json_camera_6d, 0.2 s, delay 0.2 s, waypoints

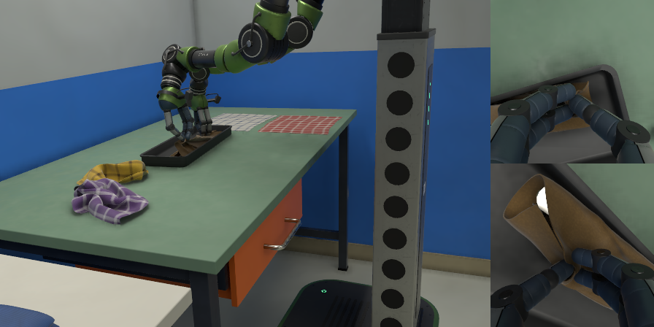R -148 -106 1694, 16 98 8, 45 0 -89, 0, tips 0 -7 144, 12 8 145, -12 8 145. L -189 -84 1450, 28 94 18, -62 32 -71, 0, tips 0 5 145, 12 -5 147, -12 -6 146. Base. Camera 1204, -5 -96 -28
{"right": {"position": [-0.148, -0.106, 1.694], "rotation": [0.880, -0.181, 0.439, 0.446, -0.003, -0.895], "gripper": 0.000, "thumb": [0.000, -0.007, 0.144], "index": [0.012, 0.008, 0.145], "middle": [-0.012, 0.008, 0.145]}, "left": {"position": [-0.189, -0.084, 1.450], "rotation": [0.730, -0.085, -0.678, -0.625, 0.320, -0.712], "gripper": 0.000, "thumb": [0.000, 0.005, 0.145], "index": [0.012, -0.005, 0.147], "middle": [-0.012, -0.006, 0.146]}, "base": [0.000, 0.000, 0.000]}

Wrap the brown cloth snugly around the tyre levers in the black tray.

{"right": {"position": [-0.147, -0.108, 1.693], "rotation": [0.880, -0.181, 0.439, 0.446, -0.003, -0.895], "gripper": 0.000, "thumb": [0.000, 0.003, 0.139], "index": [0.012, 0.000, 0.142], "middle": [-0.012, 0.000, 0.142]}, "left": {"position": [-0.189, -0.084, 1.450], "rotation": [0.732, -0.085, -0.676, -0.622, 0.319, -0.715], "gripper": 0.000, "thumb": [0.000, -0.010, 0.137], "index": [0.012, 0.008, 0.140], "middle": [-0.012, 0.004, 0.141]}, "base": [0.000, 0.000, 0.000]}
